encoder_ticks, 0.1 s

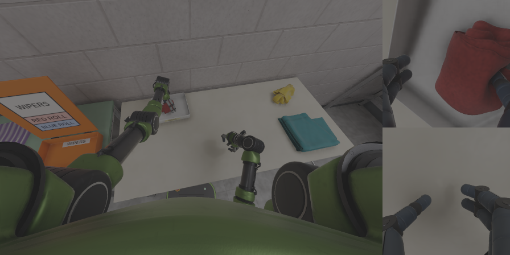R joints 15 -24 129 36 -75 123, 380 -231 882, 14 2 -99, -75 -65 -12, 43, tips 0 -30 145, 12 29 147, -12 29 147. L joints -4 45 37 -13 -68 -134, 696 165 846, -27 -22 -94, 74 57 -35, 112, tips 0 71 142, 12 -58 147, -12 -58 147. Torso joints 658. Base. Head 0 62. Camera 93 -2 1645, 47 0 -88, 0 -100 0
2223,1780,3513,2460,1195,3444,43,0,-30,145,12,29,147,-12,29,147,2001,2565,2464,1895,1278,519,112,0,71,142,12,-58,147,-12,-58,147,658,0,0,2048,2048,2753

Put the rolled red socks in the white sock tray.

2221,1782,3513,2459,1194,3448,42,0,-31,145,12,29,147,-12,29,146,2008,2593,2398,1911,1296,513,114,0,72,143,12,-58,147,-12,-59,147,658,0,0,2048,2048,2753
